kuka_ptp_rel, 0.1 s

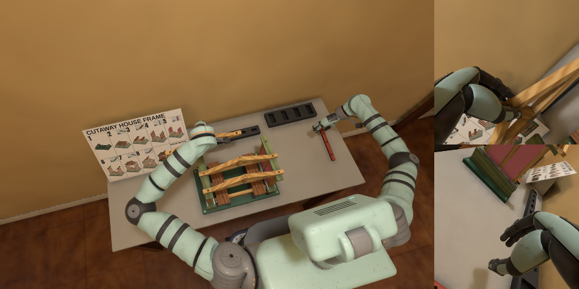R joints 45 61 -32 71 135 -97 -49, 511 -353 122, 0 0 -100, 8 100 0, 32, tips 12 17 105, 18 62 105, 4 62 106. L joints 71 65 -43 115 95 -108 95, 525 205 315, 0 1 -100, -100 -1 0, 10, tips 13 -27 106, 18 -50 105, 3 -49 106. Torso joints 253. Base. Camera 88 247 1175, 41 -9 -91, -25 -97 -2

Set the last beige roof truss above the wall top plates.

R: GRIP(32.5)
L: PTP_REL {A1 3.86, A2 -1.45, A3 -2.25, A4 1.27, A5 2.75, A6 -2.80, A7 5.20}
L: GRIP(0.0)
